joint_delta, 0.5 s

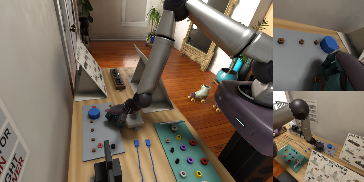R joints 34 70 24 105 32 -40 -37, 540 -128 14, 3 -2 -100, 87 -50 4, 10, tips 18 29 106, 18 65 108, 6 43 74, -10 40 66, -22 39 59. Torso joints 803. Base. Camera 497 379 562, -7 -83 -56, -100 3 8

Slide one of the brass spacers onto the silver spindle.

R498516498490490496505498t499499500i501491500m500500499r500500500l500499499 B500500500
